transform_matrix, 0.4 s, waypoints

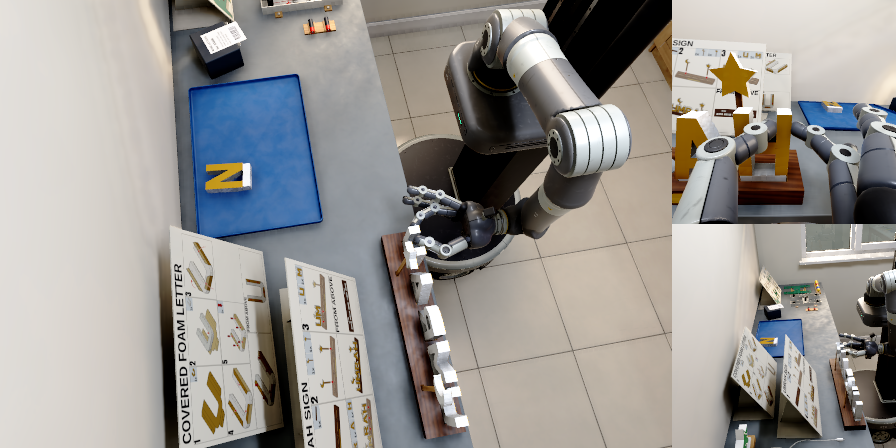R 307 340 117, 100 -1 4, -1 -100 0, 14, tips 0 -20 175, 30 96 176, 0 17 178, -30 95 176. Base. Camera 562 663 1125, -6 -35 -94, -99 15 0
matrix: -0.041 -0.015 0.999 0.307 -0.001 -1.000 -0.015 0.340 0.999 -0.001 0.041 0.117; gripper: 0.014; thumb: 0.000 -0.020 0.175; index: 0.030 0.096 0.176; middle: 0.000 0.017 0.178; ring: -0.030 0.095 0.176
base: 0.000 0.000 0.000

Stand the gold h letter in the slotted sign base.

matrix: -0.041 -0.015 0.999 0.307 0.000 -1.000 -0.015 0.340 0.999 0.000 0.041 0.107; gripper: 0.000; thumb: 0.000 -0.015 0.174; middle: 0.000 0.009 0.175
